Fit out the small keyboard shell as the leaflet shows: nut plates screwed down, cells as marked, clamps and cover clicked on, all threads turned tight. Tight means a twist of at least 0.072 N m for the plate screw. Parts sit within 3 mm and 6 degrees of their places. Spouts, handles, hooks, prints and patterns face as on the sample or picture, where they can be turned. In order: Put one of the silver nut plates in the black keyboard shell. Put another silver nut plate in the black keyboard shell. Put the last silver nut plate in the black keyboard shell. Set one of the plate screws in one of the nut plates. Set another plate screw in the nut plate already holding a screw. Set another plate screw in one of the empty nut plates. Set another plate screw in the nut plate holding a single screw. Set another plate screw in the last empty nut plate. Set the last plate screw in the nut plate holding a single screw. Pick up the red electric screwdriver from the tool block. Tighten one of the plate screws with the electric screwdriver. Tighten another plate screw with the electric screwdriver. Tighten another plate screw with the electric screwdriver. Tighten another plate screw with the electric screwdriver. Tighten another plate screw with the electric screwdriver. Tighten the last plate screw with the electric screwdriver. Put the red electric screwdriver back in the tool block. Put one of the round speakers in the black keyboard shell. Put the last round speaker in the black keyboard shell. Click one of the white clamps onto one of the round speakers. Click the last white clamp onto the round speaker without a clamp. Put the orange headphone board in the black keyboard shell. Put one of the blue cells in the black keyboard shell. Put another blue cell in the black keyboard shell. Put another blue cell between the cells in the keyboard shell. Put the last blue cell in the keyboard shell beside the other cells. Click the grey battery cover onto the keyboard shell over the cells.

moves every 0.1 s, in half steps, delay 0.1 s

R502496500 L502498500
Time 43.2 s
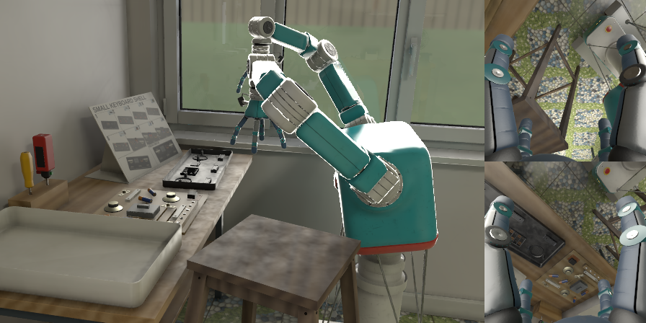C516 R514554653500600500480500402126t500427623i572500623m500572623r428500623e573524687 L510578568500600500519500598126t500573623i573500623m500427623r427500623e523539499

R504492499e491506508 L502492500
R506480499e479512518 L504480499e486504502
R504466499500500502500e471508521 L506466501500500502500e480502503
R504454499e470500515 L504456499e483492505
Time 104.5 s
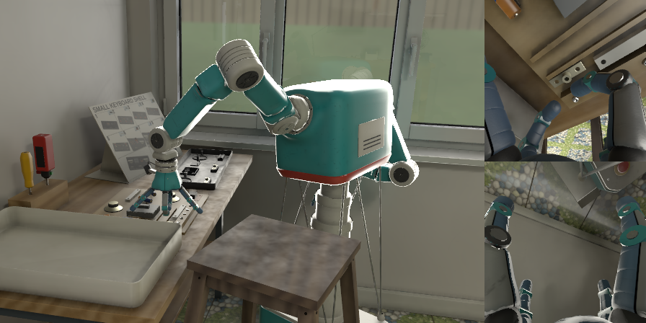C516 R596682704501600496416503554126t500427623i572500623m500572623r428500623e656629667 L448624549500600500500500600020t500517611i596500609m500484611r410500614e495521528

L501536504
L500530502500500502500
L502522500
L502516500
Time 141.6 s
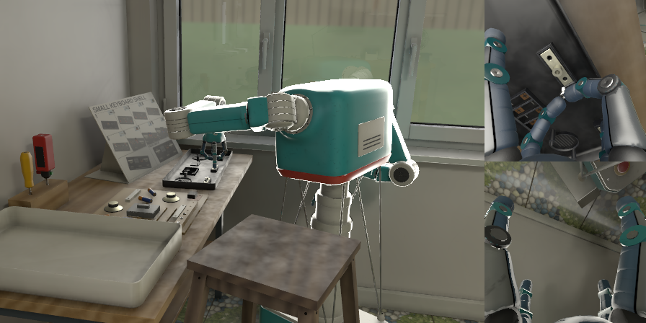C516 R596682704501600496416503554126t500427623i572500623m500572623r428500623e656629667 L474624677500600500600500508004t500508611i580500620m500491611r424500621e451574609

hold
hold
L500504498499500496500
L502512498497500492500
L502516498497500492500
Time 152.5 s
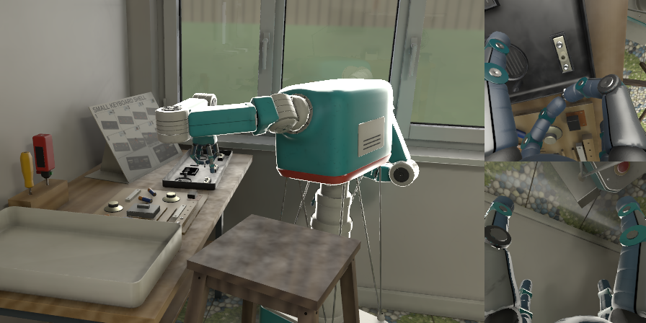C516 R596682704501600496416503554126t500427623i572500623m500572623r428500623e656629667 L469616642500600500594500535004t500508611i576500622m500491611r424500622e449568573

L516498605500518500500
L516498605500518500500
L516502603500518500500
L516506603502518500500
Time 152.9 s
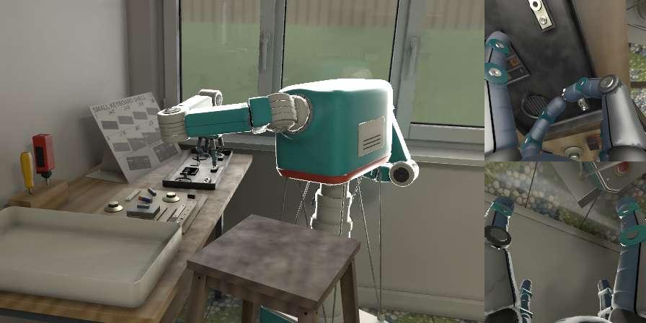C516 R596682704501600496416503554126t500427623i572500623m500572623r428500623e656629667 L471616662500600499597500524004t500508611i576500622m500491611r424500622e448572592

L515518597502518502500
L513528585500518502500
L509530561500514500500
L505526540502508500500
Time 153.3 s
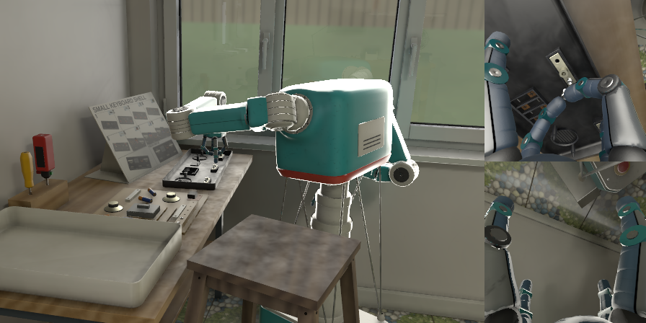C516 R596682704501600496416503554126t500427623i572500623m500572623r428500623e656629667 L474621682500600499599500511004t500508611i576500622m500491611r424500622e453574613

L503514518502504500500
L503504504
hold
hold
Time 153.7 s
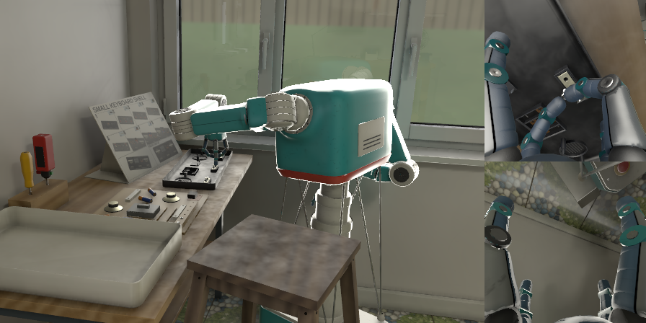C516 R596682704501600496416503554126t500427623i572500623m500572623r428500623e656629667 L475624686500600500600500508004t500508611i576500622m500491611r424500622e455576617

hold
hold
L500496498
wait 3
L502504500504500497500
L502512500507500493500
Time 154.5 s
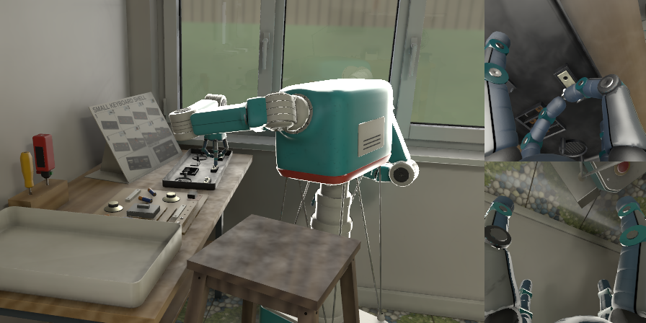C516 R596682704501600496416503554126t500427623i572500623m500572623r428500623e656629667 L474624686500600500600500508004t500508611i576500622m500491611r424500622e454576617

L502516500507500493500
L502516500503500495500
L502514500502500498500
L502512500
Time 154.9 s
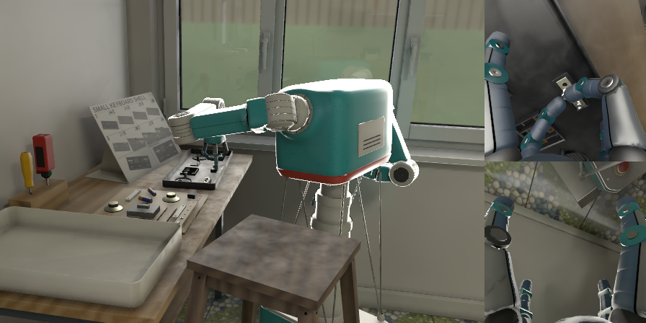C516 R596682704501600496416503554126t500427623i572500623m500572623r428500623e656629667 L475628686505600504600495508004t500508611i576500622m500491611r424500622e454579615

L500510500
L500508500
hold
hold
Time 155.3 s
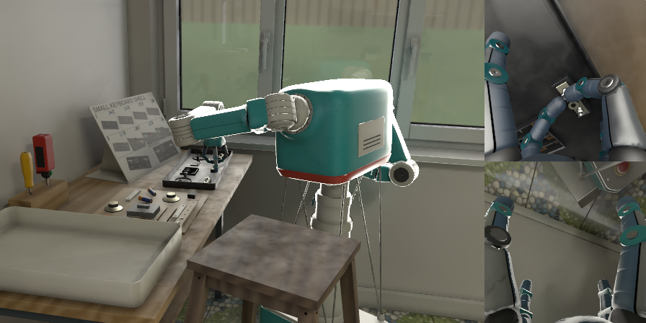C516 R596682704501600496416503554126t500427623i572500623m500572623r428500623e656629667 L475630686505600504600495508004t500508611i576500622m500491611r424500622e455580614

hold
Lt500496497m500505497
Lt500499500m500501500
Lt500502500m500498500
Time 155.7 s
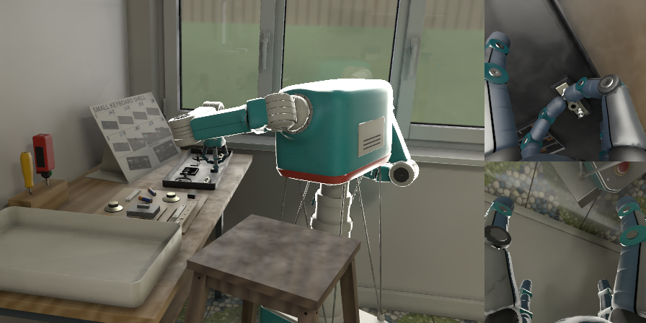C516 R596682704501600496416503554126t500427623i572500623m500572623r428500623e656629667 L475630686505600504600495508004t500508611i576500622m500491611r424500622e455580614

Lt500503500m500497500
Lt500505500i501500499m500495500r499500499
Lt500506500i511500494m500495500r490500495
Lt500504500r486500492
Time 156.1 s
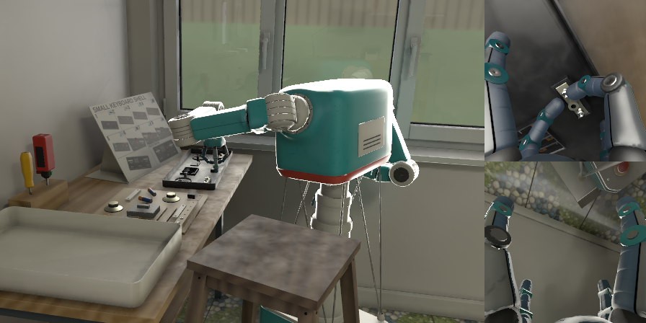C516 R596682704501600496416503554126t500427623i572500623m500572623r428500623e656629667 L475630686505600504600495508011t500512611i576500621m500488611r424500621e455580614

Li511500493r488500493
Li511500493r489500492
Li509500493r492500494
Li507500495r494500495
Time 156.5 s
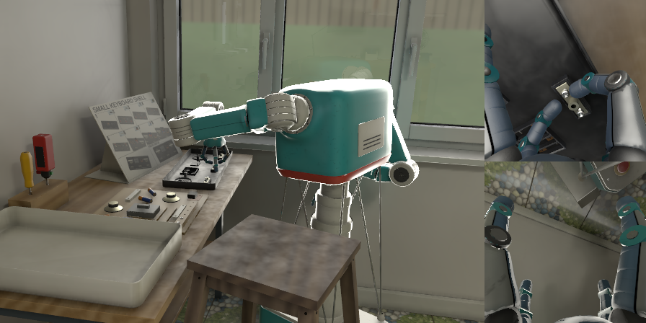C516 R596682704501600496416503554126t500427623i572500623m500572623r428500623e656629667 L475630686505600504600495508017t500515611i592500612m500485611r407500611e455580614

Li504500497
hold
hold
L502480500498500500500
L501464496496498503500
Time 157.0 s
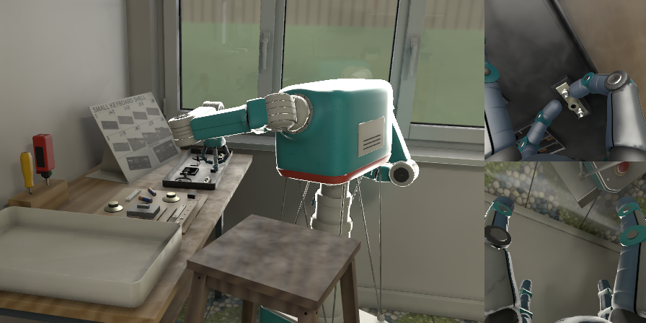C516 R596682704501600496416503554126t500427623i572500623m500572623r428500623e656629667 L475630686505600504600495508017t500515611i596500609m500485611r404500609e455580614

L498456478495494507500
L494458454493488509500
L489474427495480505500
L488490407498474500500
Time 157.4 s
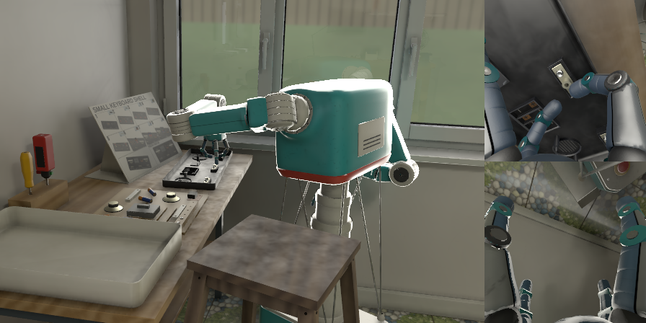C516 R596682704501600496416503554126t500427623i572500623m500572623r428500623e656629667 L474622681500600501599499513017t500515611i596500609m500485611r404500609e453575613

L486500397500470500500
L486500397500470500500
L488500396500470500500
L488500396498470498500
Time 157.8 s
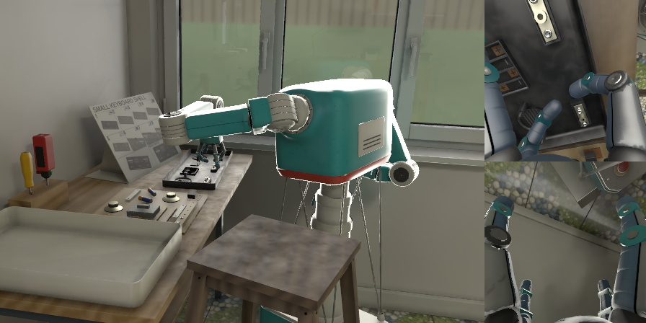C516 R596682704501600496416503554126t500427623i572500623m500572623r428500623e656629667 L471622660500600501594500533017t500515611i596500609m500485611r404500609e449574592

L486500397498470498500
L485500399500472500500
L486500397500472500500
L486498397500470500500
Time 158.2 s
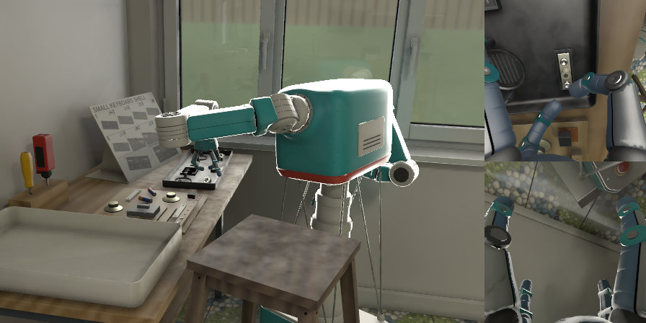C516 R596682704501600496416503554126t500427623i572500623m500572623r428500623e656629667 L468622635500600500583500556017t500515611i596500609m500485611r404500609e453567562

L486498397500470500500
L486500397500470498500
L487500399500470498500
L486500397498470500500
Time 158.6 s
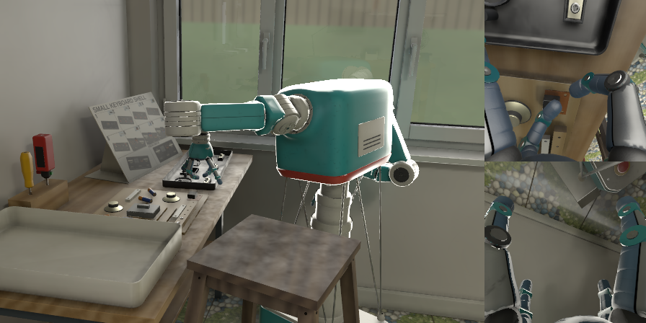C516 R596682704501600496416503554126t500427623i572500623m500572623r428500623e656629667 L465623612500600500568500573017t500515611i596500609m500485611r404500609e465549540

L484500397498472500500
L484500397500470500500
L484500395500470500500e575402489
L486498397500470500500e566424497
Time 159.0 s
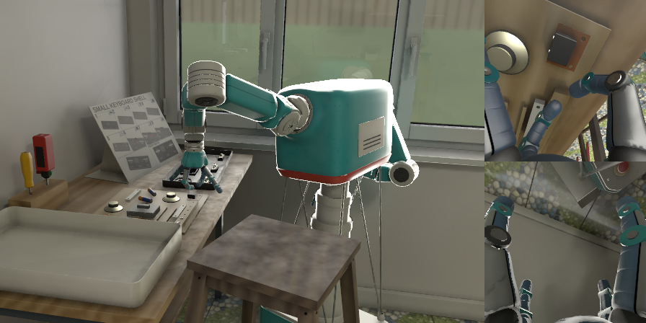C516 R596682704501600496416503554126t500427623i572500623m500572623r428500623e656629667 L462623593500600500553500585017t500515611i596500609m500485611r404500609e478530535

L486498397500470500500
L486500397498470500500
L487500399498472500500
L486500407500474500500
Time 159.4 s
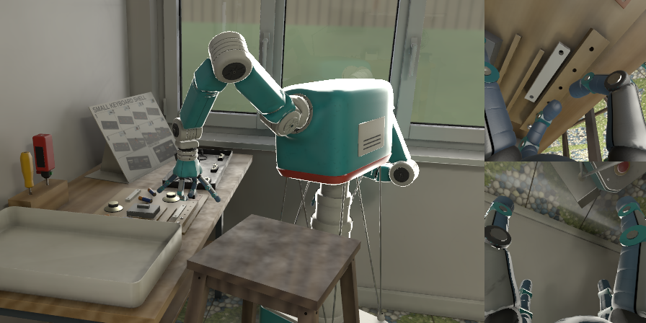C516 R596682704501600496416503554126t500427623i572500623m500572623r428500623e656629667 L459623568500600500530500595017t500515611i596500609m500485611r404500609e493514535

L489500427500480500500
L493500450498488500500
L496498476498494500500
hold
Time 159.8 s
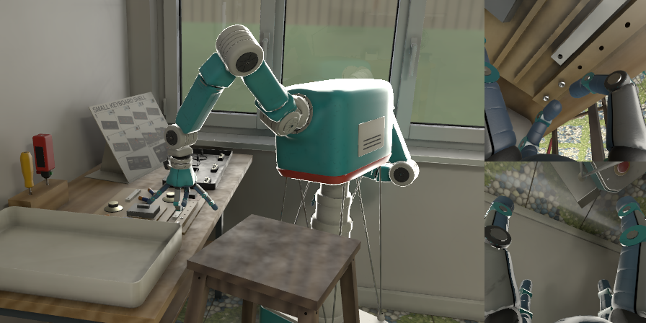C516 R596682704501600496416503554126t500427623i572500623m500572623r428500623e656629667 L457624554500600500518500598017t500515611i596500609m500485611r404500609e496513534

hold
L502498500
L502500500
L502512500
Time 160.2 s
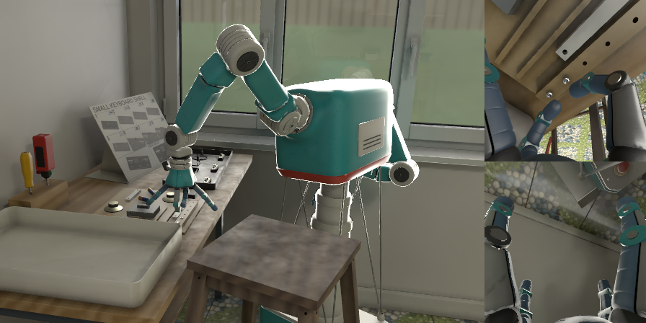C516 R596682704501600496416503554126t500427623i572500623m500572623r428500623e656629667 L457624554500600500517500599017t500515611i596500609m500485611r404500609e495513534

L500524500
L500528500
L502526502
L502520502
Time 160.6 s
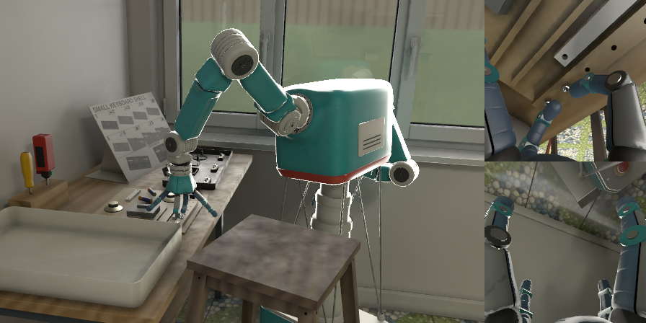C516 R596682704501600496416503554126t500427623i572500623m500572623r428500623e656629667 L457629554500600500517500598017t500515611i596500609m500485611r404500609e491516534

L500514500
hold
Lm500499501
hold
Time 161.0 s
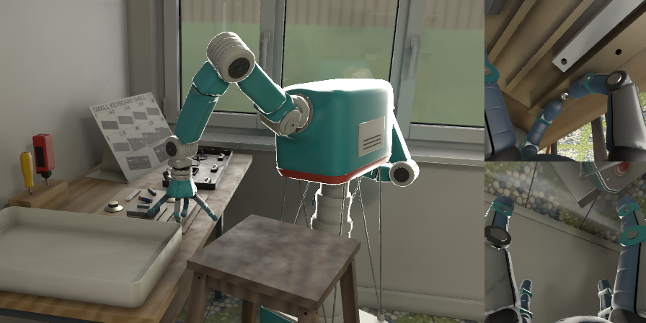C516 R596682704501600496416503554126t500427623i572500623m500572623r428500623e656629667 L457631554500600499517501598016t500515611i596500609m500486610r404500609e490517534

Lm500498502
Lt500496500m500502501
Lm500503501
Lt500495500m500504501
Lt500496501m500504501
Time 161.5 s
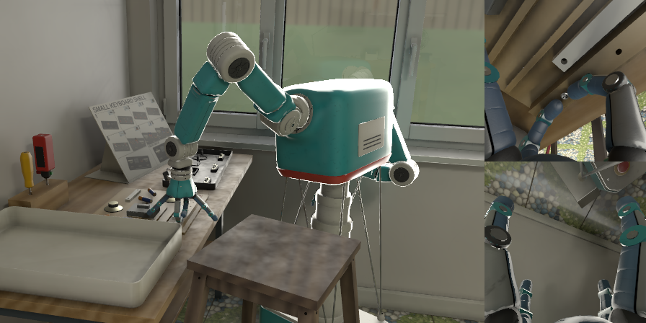C516 R596682704501600496416503554126t500427623i572500623m500572623r428500623e656629667 L457631554500600499517501598010t500511611i596500609m500488610r404500609e490517534

Lt500496501m500504501
Lt500501500m500505500
Lt500499498m500502498
Lt500496497i498500501m500505496r503500502
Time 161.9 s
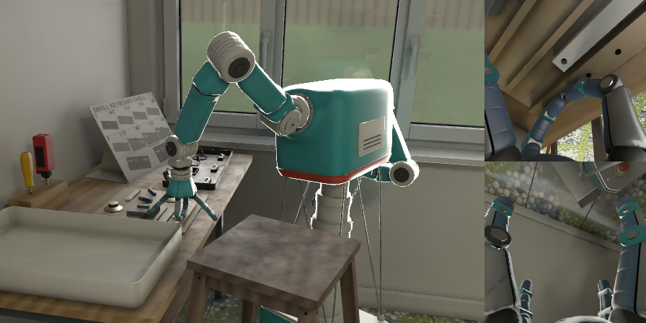C516 R596682704501600496416503554126t500427623i572500623m500572623r428500623e656629667 L457631554500600499517501598005t500509612i596500609m500491612r404500609e490517534

Li497500503r505500504
Li496500503
Li495500504r503500503
Lr504500503
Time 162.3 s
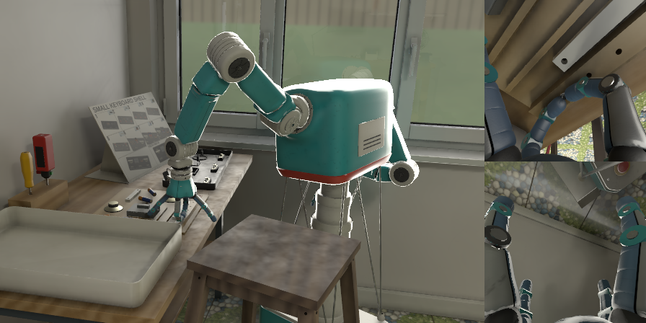C516 R596682704501600496416503554126t500427623i572500623m500572623r428500623e656629667 L457631554500600499517501598004t500509611i593500611m500492610r408500612e490517534

Li495500504r505500504
hold
L500494500
L500486500i499500500
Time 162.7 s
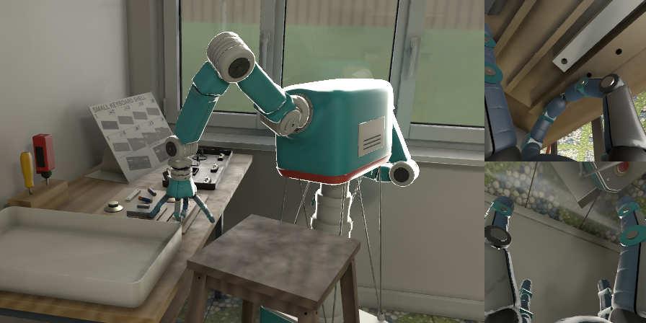C516 R596682704501600496416503554126t500427623i572500623m500572623r428500623e656629667 L457631554500600499517501598004t500509611i588500615m500492610r412500615e490517534

L500482500
L502476500t500495497i499500500m500506496
L500462500t500495496i496500502m500507495r501500501
L499448506t500494496i496500503m500508494r502500501
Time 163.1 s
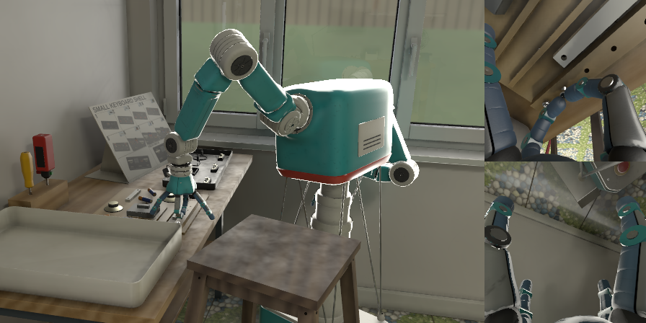C516 R596682704501600496416503554126t500427623i572500623m500572623r428500623e656629667 L457628554500600500517500599004t500508611i586500616m500491611r413500616e492515534

L503442532500494500500i496500503m500509493
L509448561500490500500t500493495i495500503m500510493
L511468587500488500500r504500502e495498507
L514486603502486500500i496500502r505500503e470516503
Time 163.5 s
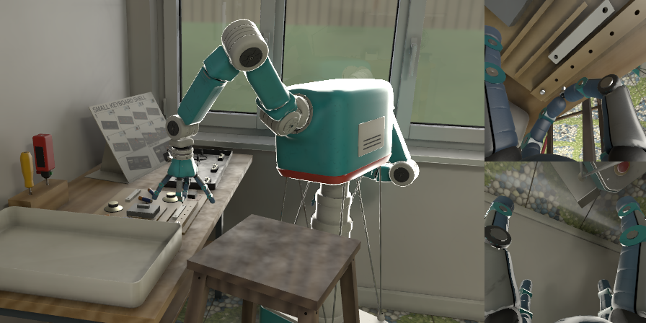C516 R596682704501600496416503554126t500427623i572500623m500572623r428500623e656629667 L458617561500600500514500599004t500508611i582500619m500491611r415500617e498509536

L514496607502484500500i496500502m500511492r506500503
L515498609500482498500
L515500609500482498500i497500501r504500502
L515500609502484500500
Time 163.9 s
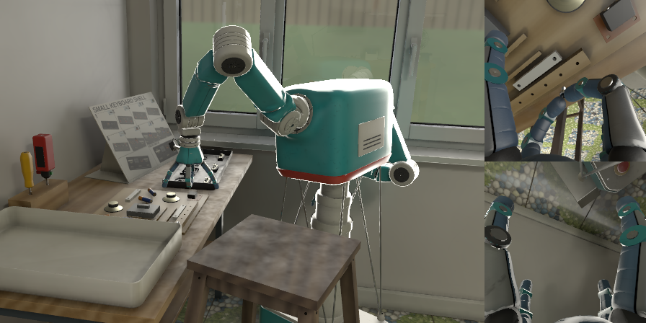C516 R596682704501600496416503554126t500427623i572500623m500572623r428500623e656629667 L461615583500600499503501600004t500508611i577500621m500491611r421500620e489515536

L514498607502484500500
L514498605500484500500e401668517
L514498607500484500500
L515496609500484500500
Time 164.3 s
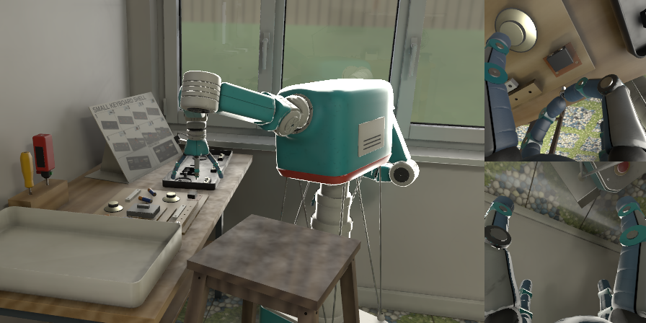C516 R596682704501600496416503554126t500427623i572500623m500572623r428500623e656629667 L464616606500600500491500600004t500508611i575500622m500491611r423500622e469544537

L517498609500484500500e430604612
L517498609500484500500e444572625
L517498609500484500500
L517498609500484500500
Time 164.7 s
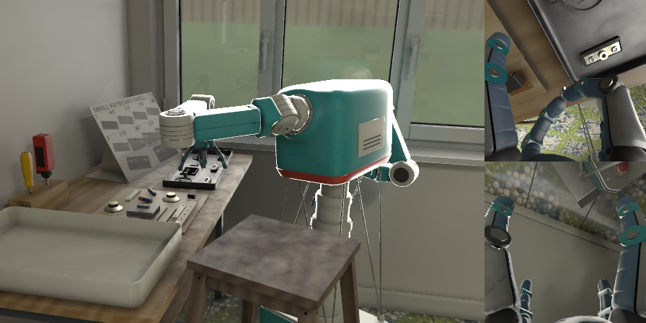C516 R596682704501600496416503554126t500427623i572500623m500572623r428500623e656629667 L467615630500600500478500598004t500508611i575500622m500491611r424500622e453568560

L516498607500486500500e480522621
L516498607500486500500e488500616
L516498607500484500500
L516498607500484500500
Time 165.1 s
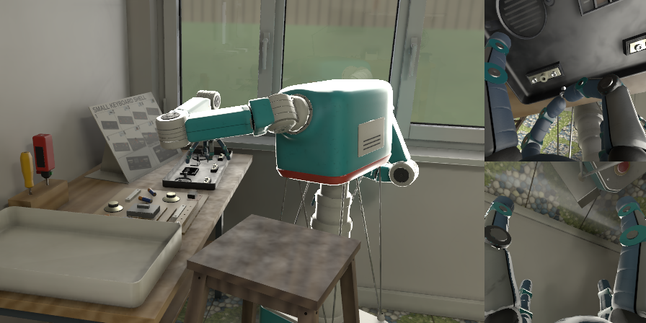C516 R596682704501600496416503554126t500427623i572500623m500572623r428500623e656629667 L471615657500600500466500594004t500508611i575500622m500491611r424500622e449574593

L517500609500484500500e514496607
L514498607500484500500e518478602
L514496607502484502500
L514498607502484502500
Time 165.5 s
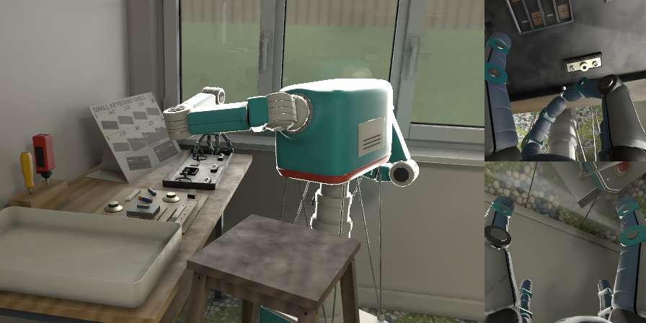C516 R596682704501600496416503554126t500427623i572500623m500572623r428500623e656629667 L473616677501600499456501590004t500508611i575500622m500491611r424500622e451572610

L514500607502484502500
L514502605500484500500
L513516599500484500500
L513528589502486502500
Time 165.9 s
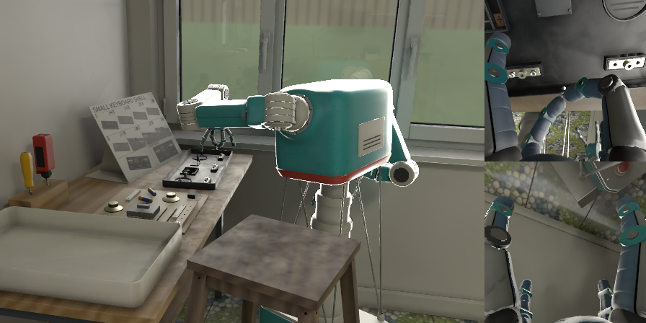C516 R596682704501600496416503554126t500427623i572500623m500572623r428500623e656629667 L477616701500600499445501584004t500508611i575500622m500491611r424500622e461570632

L509532565502488502500
L505528542500492502500
L501516520
L501504506502498500500
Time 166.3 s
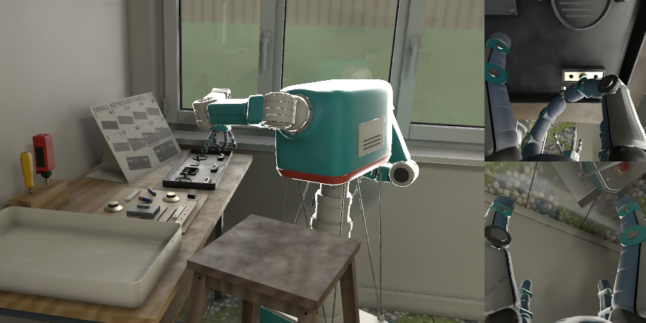C516 R596682704501600496416503554126t500427623i572500623m500572623r428500623e656629667 L479623716500600499438501579004t500508611i575500622m500491611r424500622e472571645

hold
hold
L502510502
L505522503
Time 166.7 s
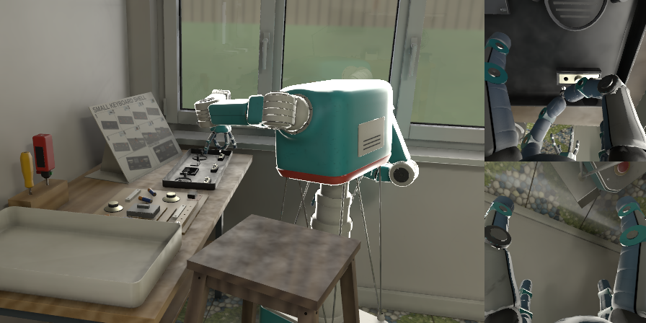C516 R596682704501600496416503554126t500427623i572500623m500572623r428500623e656629667 L479624717500600500437500578004t500508611i575500622m500491611r424500622e472572645

L503522504
L502516502
L502510500
L502508500
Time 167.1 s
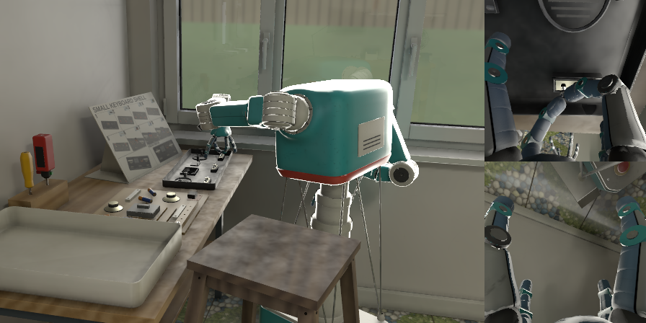C516 R596682704501600496416503554126t500427623i572500623m500572623r428500623e656629667 L479629718500600500437500578004t500508611i575500622m500491611r424500622e474574646

L500506500
L500506500
L500504498
hold
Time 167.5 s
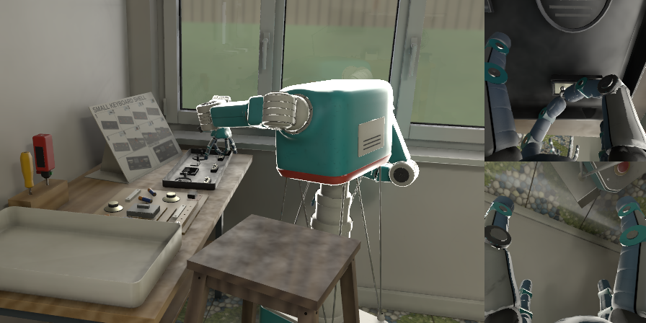C516 R596682704501600496416503554126t500427623i572500623m500572623r428500623e656629667 L479630718500600500437500578004t500508611i575500622m500491611r424500622e474574646

hold
L500496498
L500490498
L500484500
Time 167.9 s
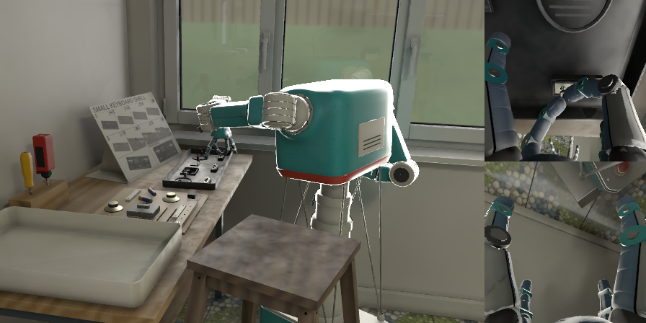C516 R596682704501600496416503554126t500427623i572500623m500572623r428500623e656629667 L479630718500600500437500578004t500508611i575500622m500491611r424500622e474574646

L502482500
L502486500
hold
hold
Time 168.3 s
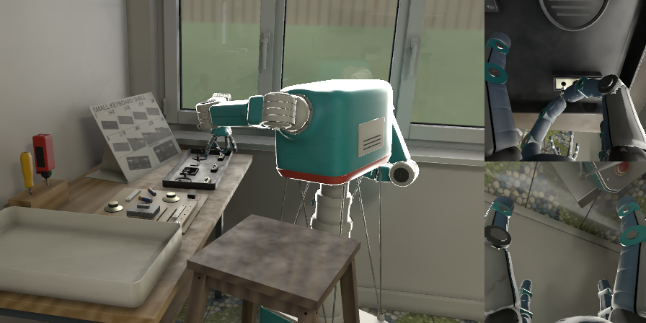C516 R596682704501600496416503554126t500427623i572500623m500572623r428500623e656629667 L479627718500600500437500578004t500508611i575500622m500491611r424500622e474573646

hold
L500500498502500500500
L500500498502500502500
L500500498504500501500
L502500498
